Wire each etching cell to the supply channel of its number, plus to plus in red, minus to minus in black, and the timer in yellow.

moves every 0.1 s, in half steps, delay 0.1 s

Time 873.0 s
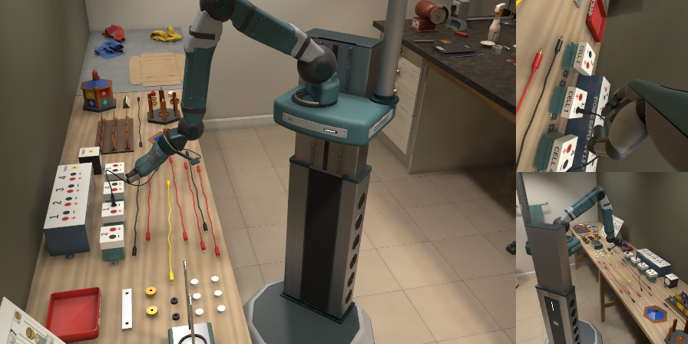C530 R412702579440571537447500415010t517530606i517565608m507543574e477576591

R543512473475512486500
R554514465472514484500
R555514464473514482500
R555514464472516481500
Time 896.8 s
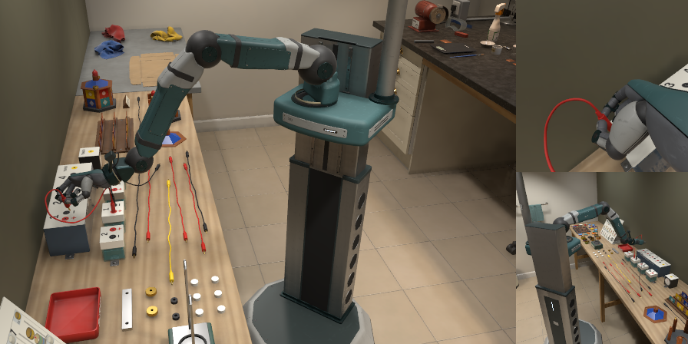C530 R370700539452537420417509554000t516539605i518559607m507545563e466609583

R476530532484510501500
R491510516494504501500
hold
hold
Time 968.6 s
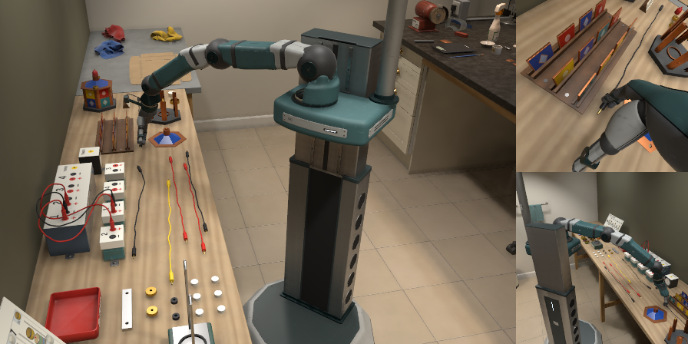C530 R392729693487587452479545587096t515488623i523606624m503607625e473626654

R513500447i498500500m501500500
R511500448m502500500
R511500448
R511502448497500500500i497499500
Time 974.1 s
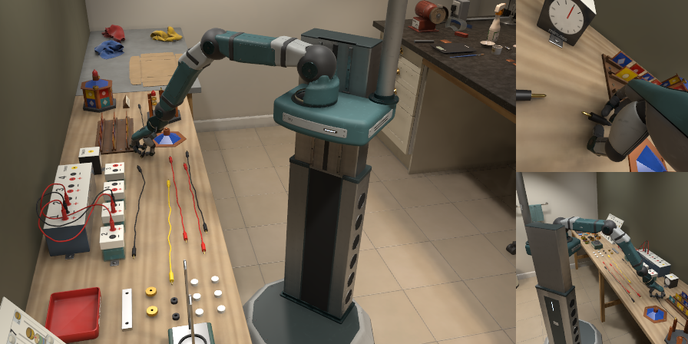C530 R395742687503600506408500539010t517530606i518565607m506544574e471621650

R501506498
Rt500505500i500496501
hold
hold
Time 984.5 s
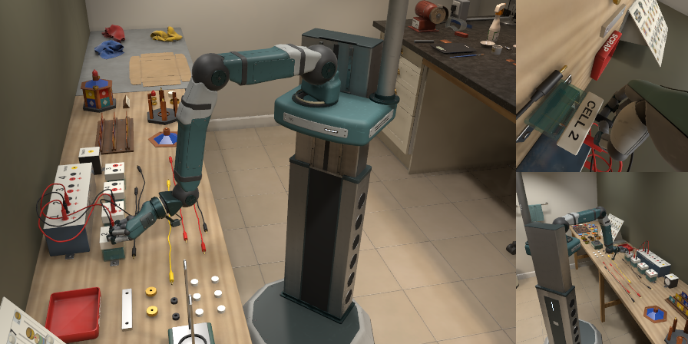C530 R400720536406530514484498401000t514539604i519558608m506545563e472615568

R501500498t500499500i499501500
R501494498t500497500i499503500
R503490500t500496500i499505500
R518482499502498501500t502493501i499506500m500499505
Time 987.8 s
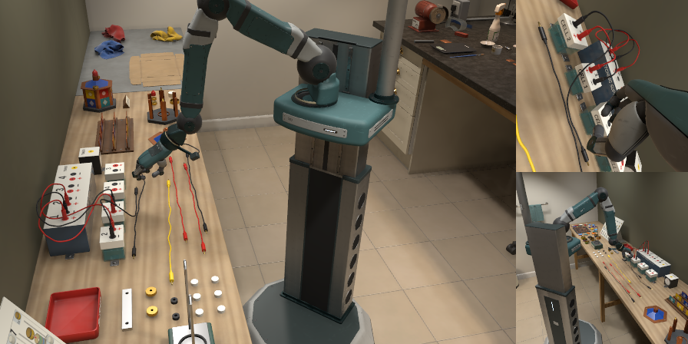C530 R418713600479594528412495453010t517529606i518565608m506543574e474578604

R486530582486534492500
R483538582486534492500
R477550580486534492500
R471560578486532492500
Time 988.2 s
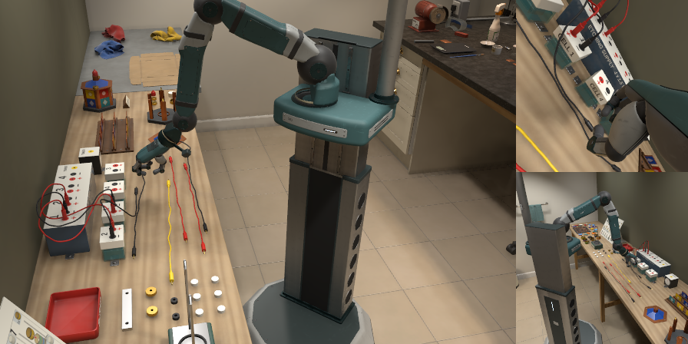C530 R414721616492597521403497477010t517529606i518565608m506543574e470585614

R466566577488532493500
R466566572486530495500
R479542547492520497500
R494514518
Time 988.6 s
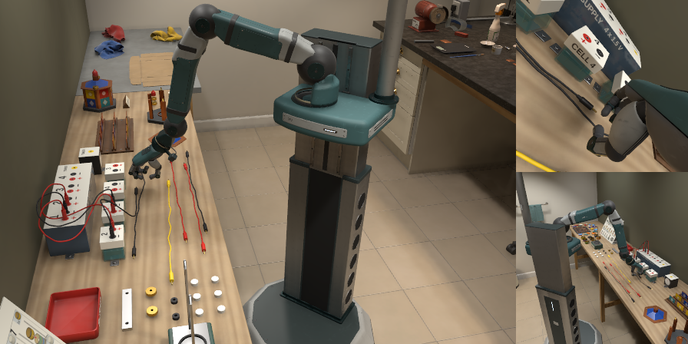C530 R408733629500599513400501497010t517529606i518565608m506543574e466597622

hold
hold
R497504480502496501500
R495510461500492500500t500504499i500496499m500500499
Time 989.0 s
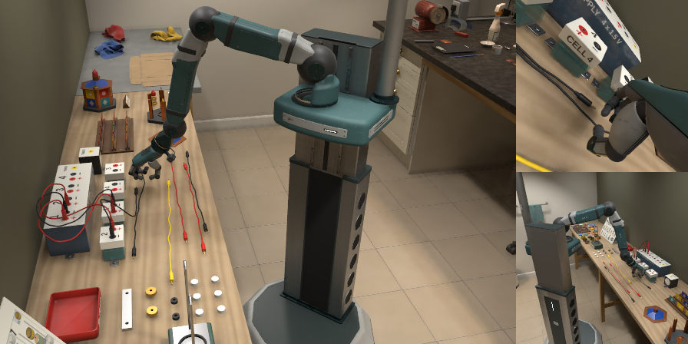C530 R408734628500599514400500496010t517529606i518565608m506543574e465598621

R490514457500490500500t500501500i500499500m500500501
R481514465502492501500t501505498i501495498m500500499
R474516478t500499500i500500501m500500501
R468516486500498500500t500503499i500496499m500500499
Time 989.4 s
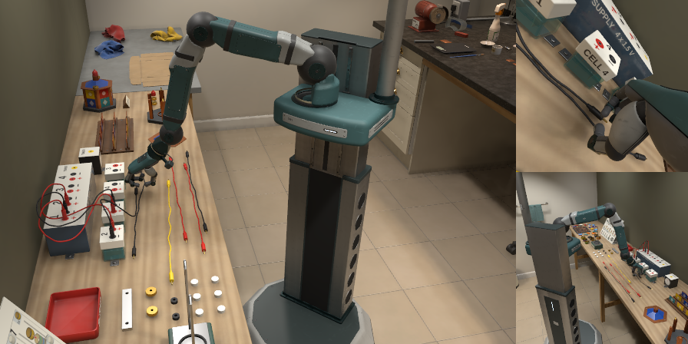C530 R404737621499599514400500491005t518533605i518561607m506543574e464601617

R474518491500498500500t500498501i500502501m500500501
R484518495
R494520498t500498501
R498520499
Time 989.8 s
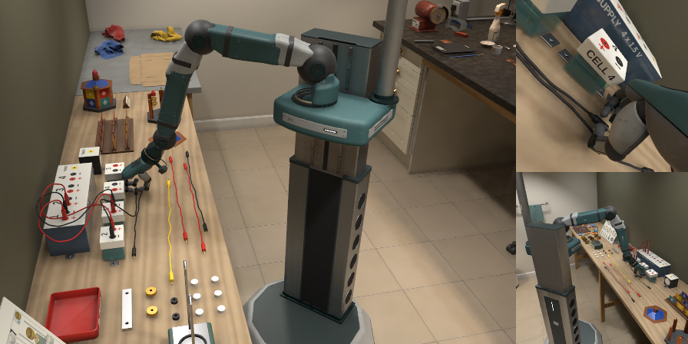C530 R401741620499599514401500490007t518531606i518563608m506543574e463606617

hold
R500508500t500499501i500495500
hold
Ri500495500
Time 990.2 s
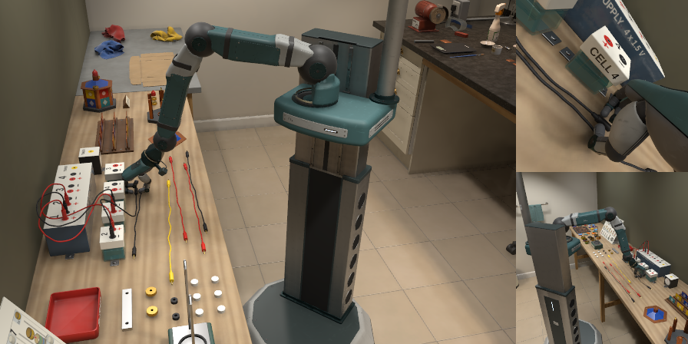C530 R400741620498599514401500490006t517531605i518560608m506543574e462607616

Ri501495500
Ri501495500
Ri501495500
Ri500498500
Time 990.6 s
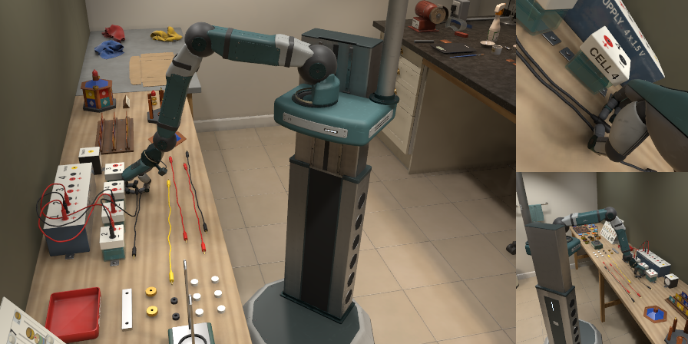C530 R400741620498599514401500490003t517531605i519555608m506543574e462607616

Rt501509497i501493495m500500498
Rt503518492i503485489m500500497
Rt504524487i505480484m500500497
Ri505479484m500500497
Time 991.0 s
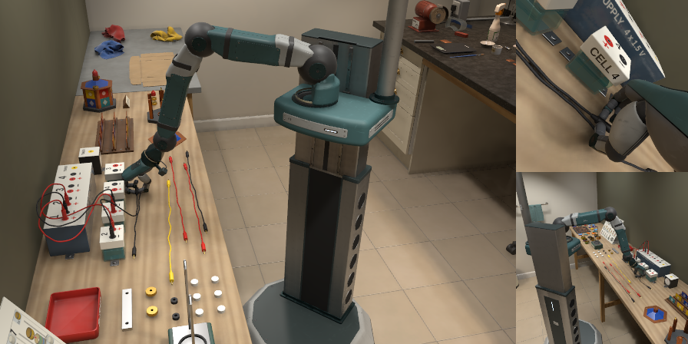C530 R400741620498599514401500490000t517534605i519554607m506543572e462607616

Rm500500497
Rt503522487i505478484m500500497
Rm500500497
hold
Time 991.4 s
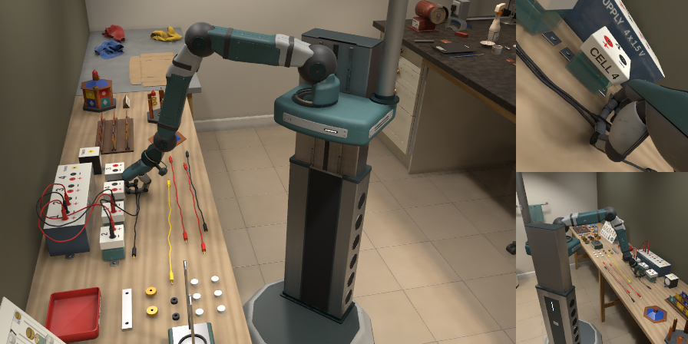C530 R401741619498599514401499490000t517535605i519555608m507544568e462607616

Rt504522486m500500497
R502504504
R508494503i506477482m500500497
R518484506
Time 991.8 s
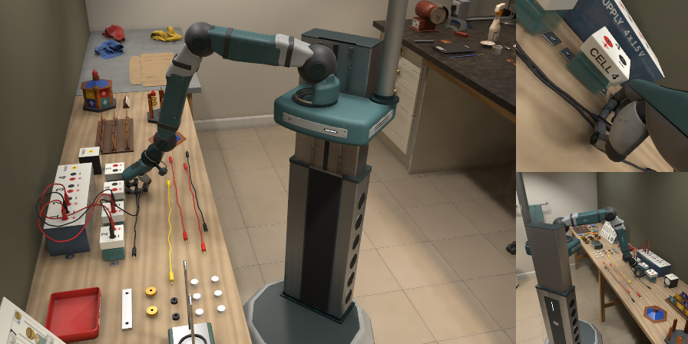C530 R401741620498599514401500490000t517536605i519555608m507544565e463606616

R534472508500502500500
R542460507499506502500m500501498
R538444493493508502500
R525428477490510507500
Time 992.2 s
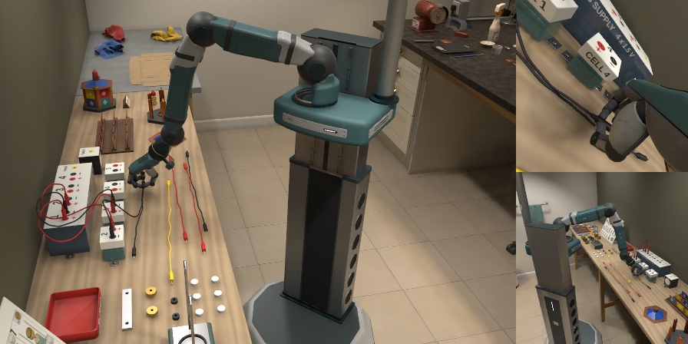C530 R408733620498599512400498493000t517536605i519555608m507544563e465597617

R511414463486512509500
R503408457483514510500
R498406453481514508500
R496406452480514510500
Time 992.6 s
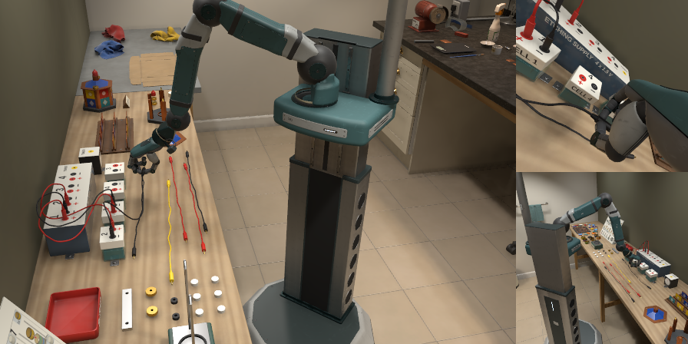C530 R409714611491600501400491503000t517536605i519555608m507545562e472581613

R496406452480512510500
R495408446478512509500
R490414440478512509500
R482422434476510509500
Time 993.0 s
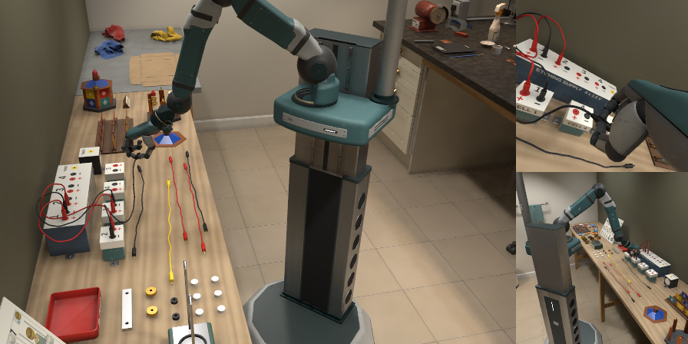C530 R408694600483598486402485514000t517536605i519555608m507545562e482567608

R476432426474510511500
R472444418473508509500
R466458412471508508500
R459470409470506507500
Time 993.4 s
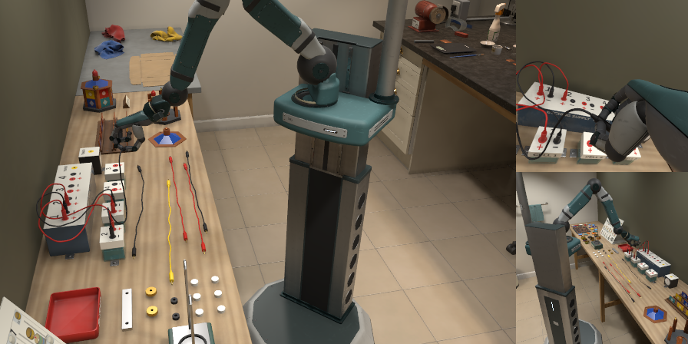C530 R402682583476592469404483524000t517536605i519555608m507545562e486563602

R456484406470506507500
R454490405471504505500
R454492405471504505500
R453492407471506505500
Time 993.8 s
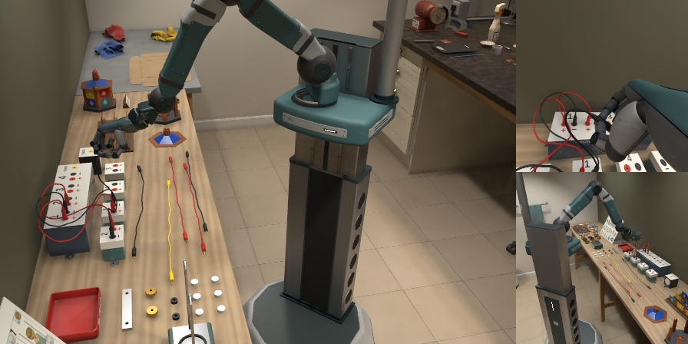C530 R392678563471582452406485531000t517536605i519555608m507545562e483568594

R452494411469506504500
R452502421468508503500
R452512444468512503500
R454526475468516503500
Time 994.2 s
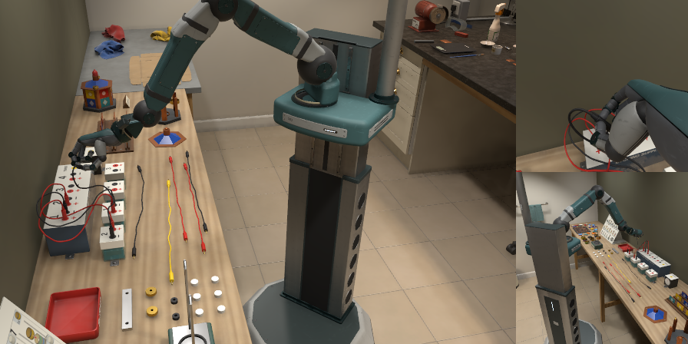C530 R382678546466569436409491540000t517536605i519555608m507545562e478577587

R456538509468520503500
R462546534470522503500
R467550547473520502500
R469552554475520503500
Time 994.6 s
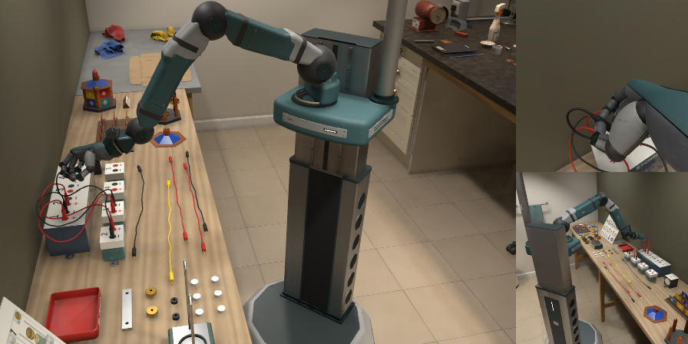C530 R373687550455553428415500553000t517536605i519555608m507545562e471589588

R469552557475520503500
R468550559475520503500
R468550556475518503500
R468552556475518503500
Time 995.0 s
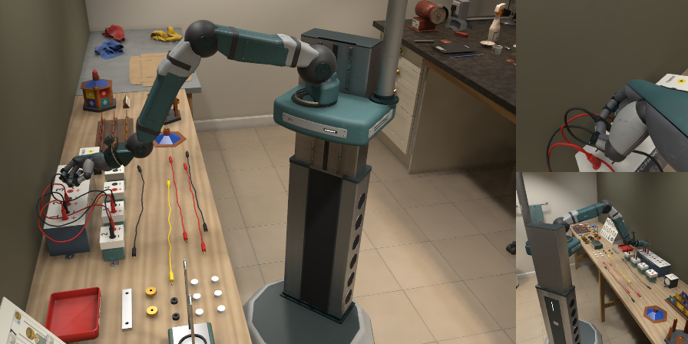C530 R365697561444539427424510564000t517536605i519555608m507545562e465603592

R469552554475518503500
R475542549479514504500
R485522529489508502500
hold
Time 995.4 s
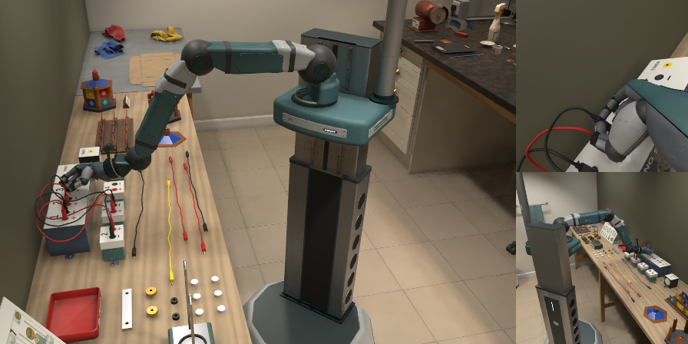C530 R360705570436527428430518569000t517536605i519555608m507545562e462615596

hold
hold
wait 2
R502500501
R500500503
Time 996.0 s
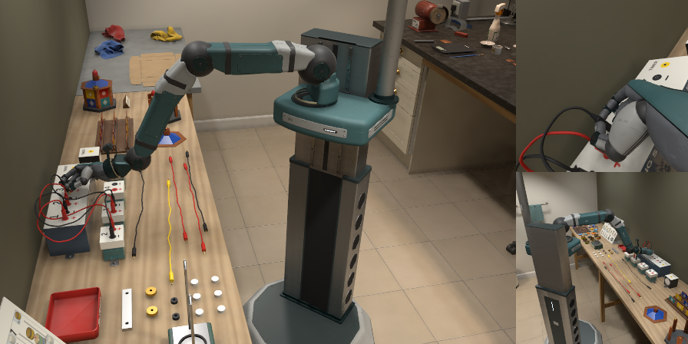C530 R360705570436527428430518569000t517536605i519555608m507545562e462615596

hold
hold
hold
R498510499490502503500
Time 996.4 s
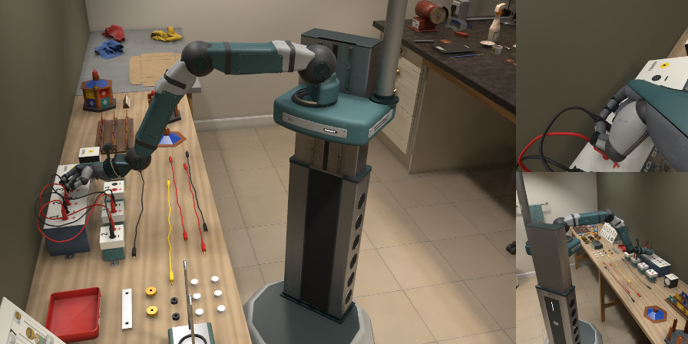C530 R360705570436527428430518569000t517536605i519555608m507545562e462615596

R498518499482506504500
R497516498485504504500
R494508498
R493506500
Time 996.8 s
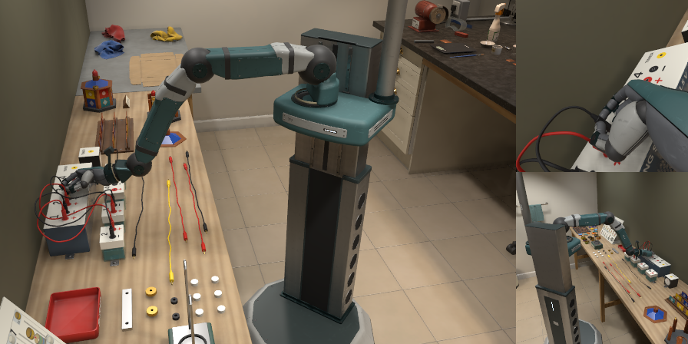C530 R359708570434519428431523569000t517536605i519555608m507545562e462620596

R493506500
R494508501
R497506500504500501500
R502506501516496499500
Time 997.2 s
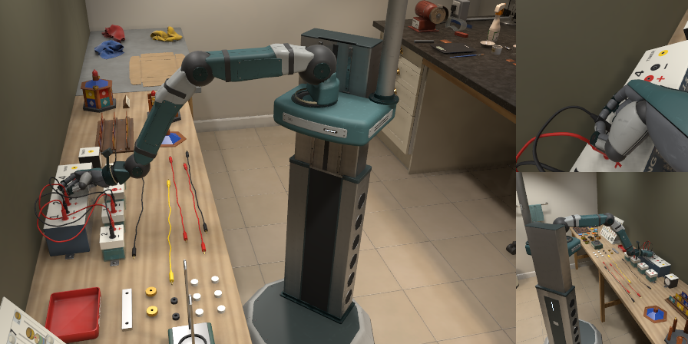C530 R358709570434520428431522569000t518536605i519555608m507545562e462622596

R506504502527492498500
R510500503531492496500
R512500504532490497500
R512500504532490497500
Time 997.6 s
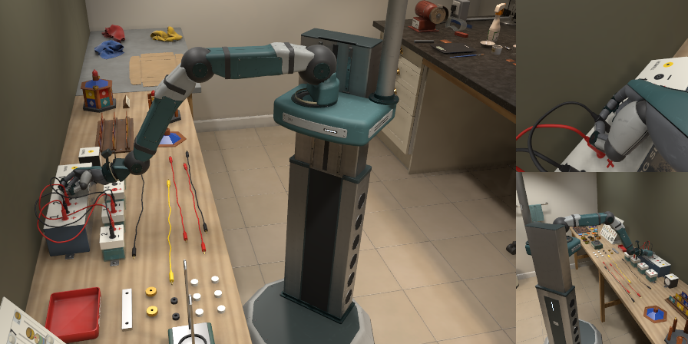C530 R359709570438536430427508568000t518535606i519555609m507545562e462618596

R510502503531490496500
R510502503521494496500
hold
R506504502
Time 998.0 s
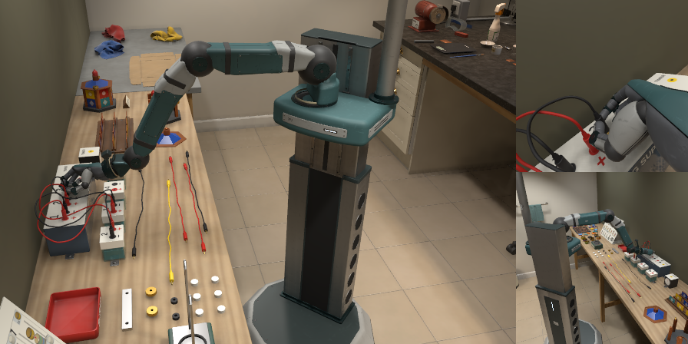C530 R360709570442546433424500565000t519535606i518555609m507545562e462615596

R504504501501500498500
hold
hold
hold
R506504505t502523484i506475479
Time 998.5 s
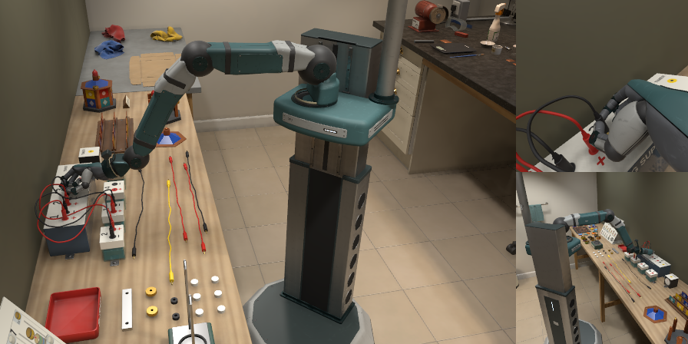C530 R360709570443546433424500565000t519535606i518555609m507545562e462615596

hold
R506504505
hold
R505508504
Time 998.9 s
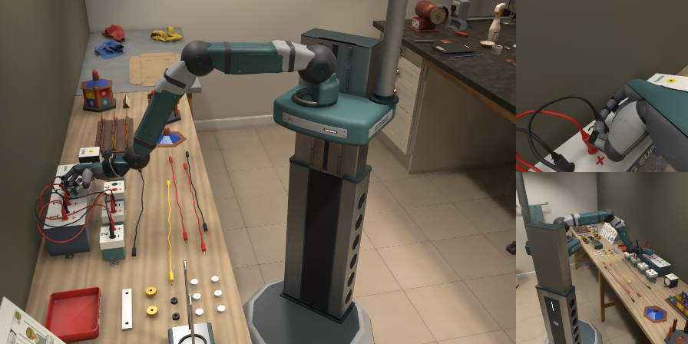C530 R361709571442546433424500565000t519535606i519555609m507545562e462614596

R505512504
R508516503
R508518503
R508520503
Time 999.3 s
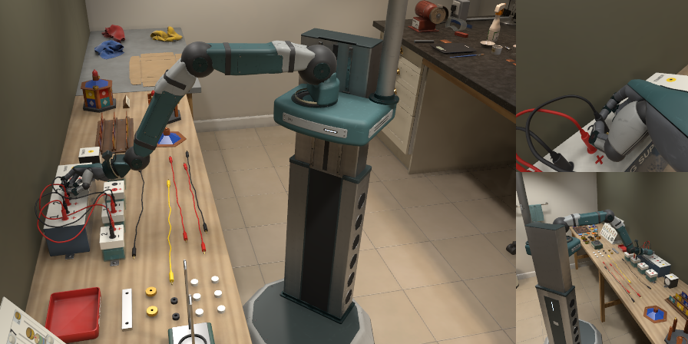C530 R361711571442546433424500565000t519535606i519555610m507545562e462616596

R509520502
R510524500
R510528500
R508530499
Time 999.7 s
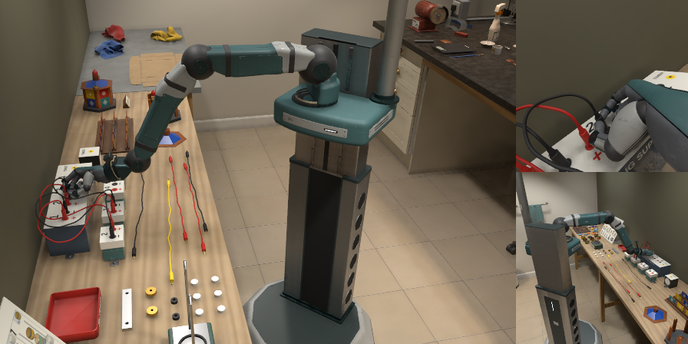C530 R361712571442546433424499565000t519535606i519555610m507545562e462618596

R508530499
R511530498
R513526500
R513528502
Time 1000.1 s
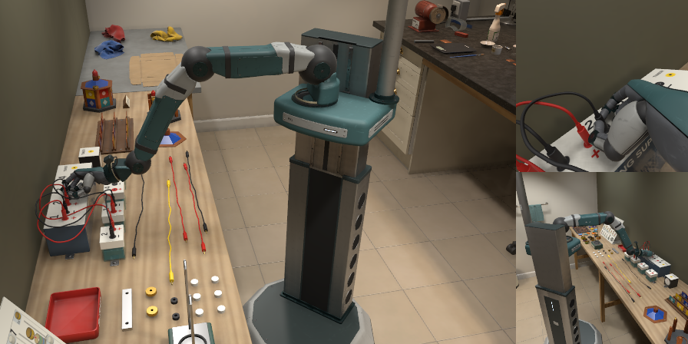C530 R361713571442546433424499565000t520535606i519555610m507545562e462619596

R511528506
R509530504
R508528503t501518489i504480485
R505518504t500507497i501492496
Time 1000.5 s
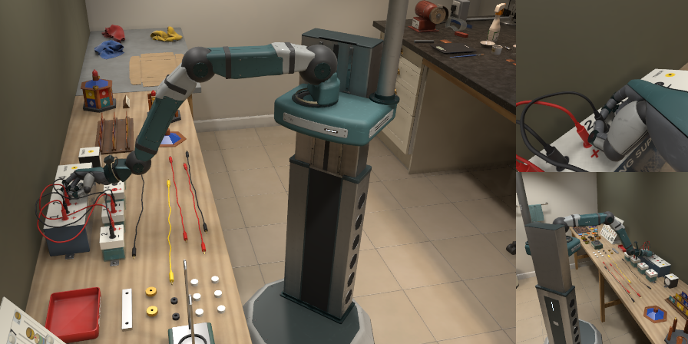C530 R361713571442546433424499565000t521535606i519555610m507545562e462619596

R503506502t500499500i500501500
R503500500t499497500i500503500
R503494502t499495500i500505499
R512484511500502500500t498491501i499510498m500499505
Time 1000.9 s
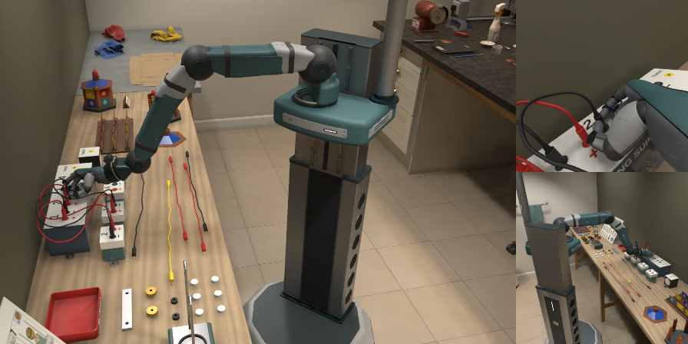C530 R361713571443547433424500565005t520532606i519559610m507545562e462617597

R522472524t497494501m500498507
R531462529501504498500t498499501i499504499m500499509
R534456528504502495500
R541442521509500492500i500498500m500501505
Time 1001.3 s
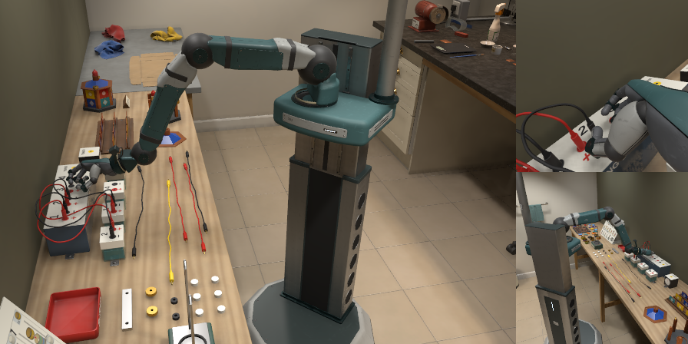C530 R367706577442549435425500567012t518528607i518566608m507543571e463606599

R548430516513496490500
R553424513515494486500
R550430510515494486500
R531456506
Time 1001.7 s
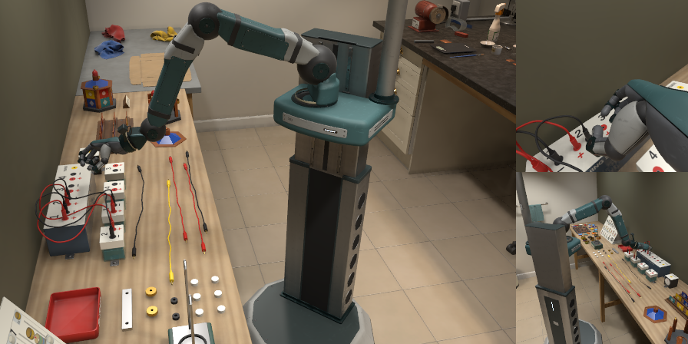C530 R378691581448560439423500564011t518529607i518565608m507544574e470585601

R510484500
R500500497501500498500
hold
R506494499503498500500
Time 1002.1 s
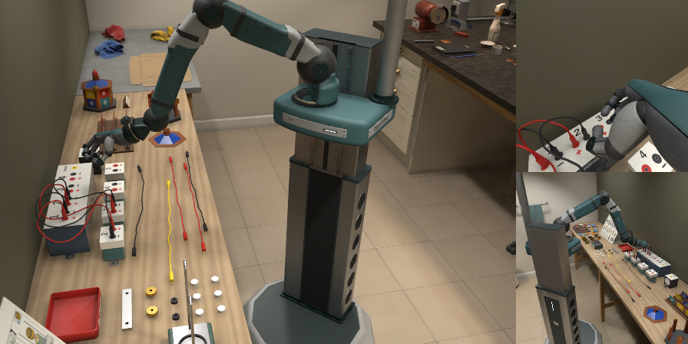C530 R379689581450561439423500564011t518529607i518565608m507544574e471582601

R534470505508496499500
R562446512517492498500
R575440520524488498500
R573452526530486497500
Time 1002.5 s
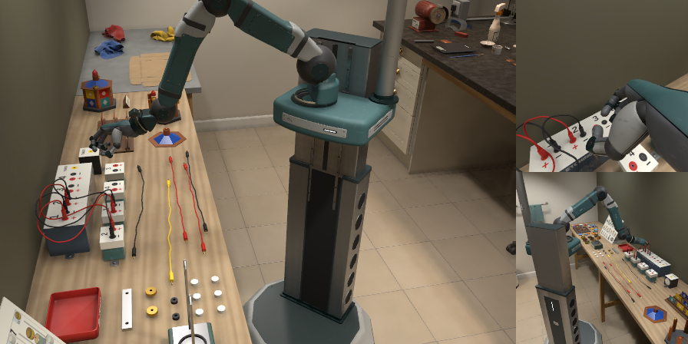C530 R390680584453568444420494559011t518529607i518565608m507544574e479571603

R559474532532486497500
R543494535534486495500
R533510540535486494500
R527518543535486494500
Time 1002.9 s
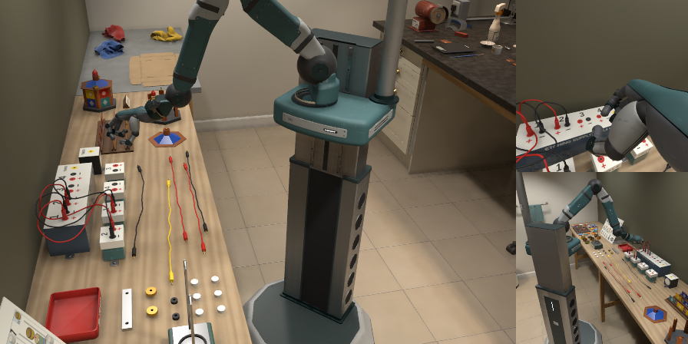C530 R400679592460581457414483548011t518529607i518565608m507544574e485563606

R525522544533486493500
R523524545533486493500
R523524545533484493500
R523524545533484493500
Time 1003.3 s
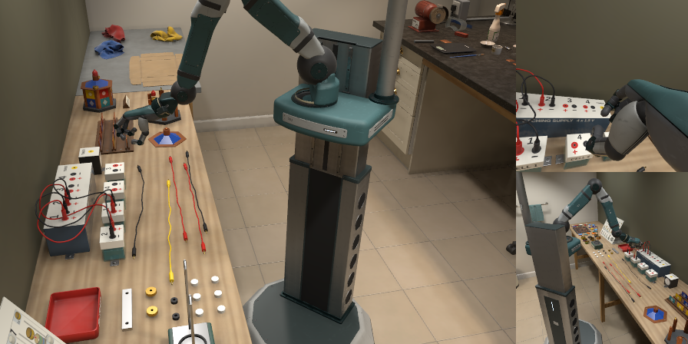C530 R406684602468591475408477533011t518529607i518565608m507544574e486563609

R522522547533484493500
R522522547532484491500
R522524547532484491500
R523528545532482491500
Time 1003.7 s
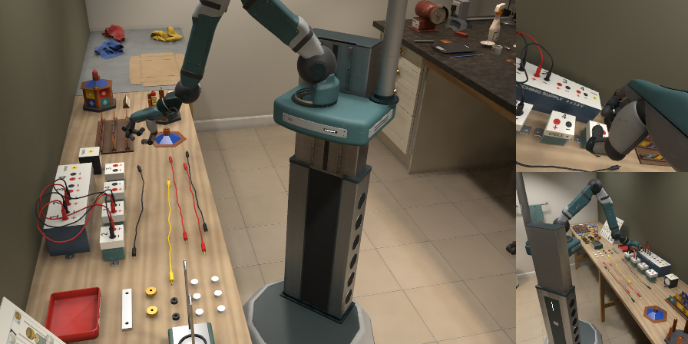C530 R411689612476597493404477516011t518529607i518565608m507544574e485563613

R525534547530482490500
R525540547530482490500
R524552548530482490500
R522562547528482489500
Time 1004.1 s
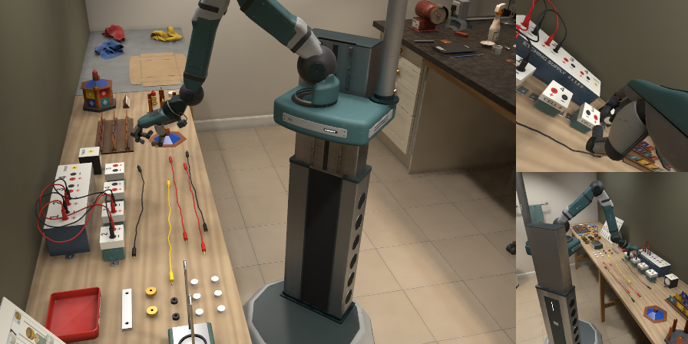C530 R416698623482598512402482498011t518529607i518565608m507544574e482567617

R522574547528482489500
R522586544526482489500
R521594539523484490500
R518596536522484491500
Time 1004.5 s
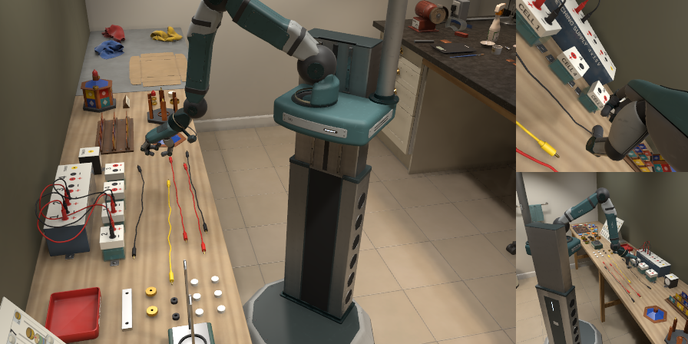C530 R421715632487595529402492482011t518529607i518565608m507544574e473580623

R519598535520484490500
R519592532517486490500
R510558520511492496500
R504520508
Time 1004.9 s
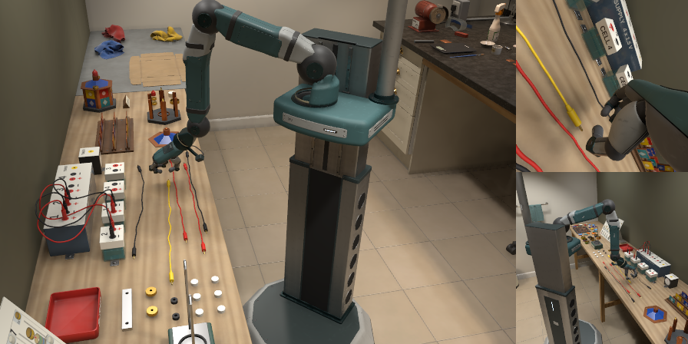C530 R424733639489591539404500473011t518529607i518565608m507544574e467596627

hold
R501498498500500500500
hold
hold
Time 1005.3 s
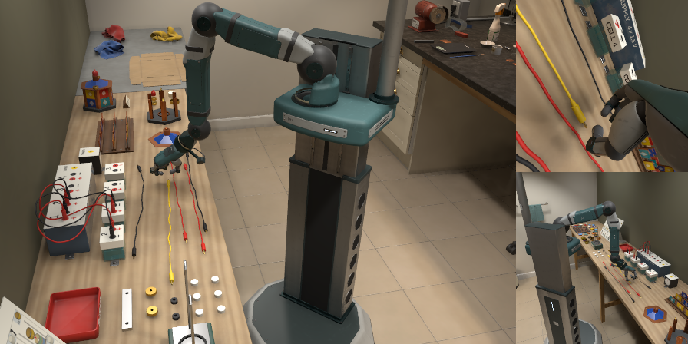C530 R424733639489591539404500472011t518529607i518565608m507544574e467596627

R505514486500498500500
R509526472500494500500
R510532470500494500500
R507530478500496500500
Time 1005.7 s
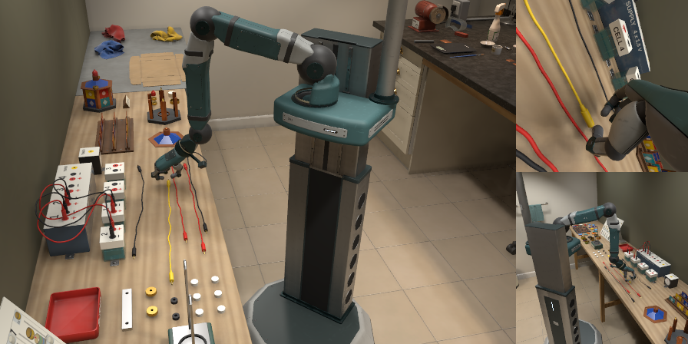C530 R425737635488591539405500470011t518529607i518565608m507544574e465600625

R504528485
R500522493500498500500
R501514498
Rt500504500i500495501
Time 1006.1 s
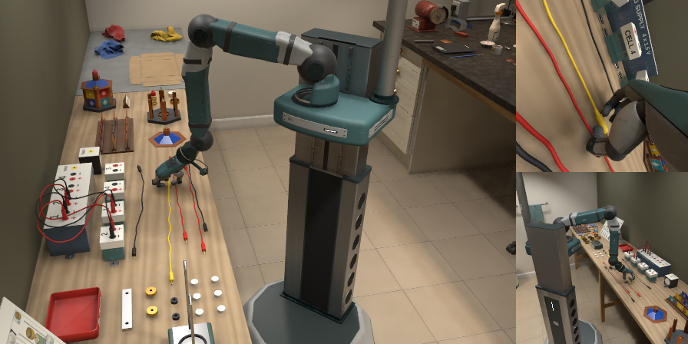C530 R426741633487591539405500468011t517528606i518564607m507544574e464603624

hold
hold
Rt501503500i501495501
Rt501503500
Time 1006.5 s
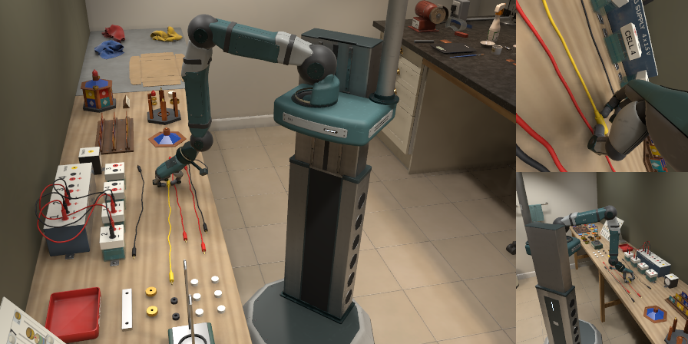C530 R425741633487591539405500468005t517532606i518560607m507544574e464603624

Rt501503500i501496501
Ri500496501
Rt501507496i501492496m500500499
Rt503517491i503485491m500500497
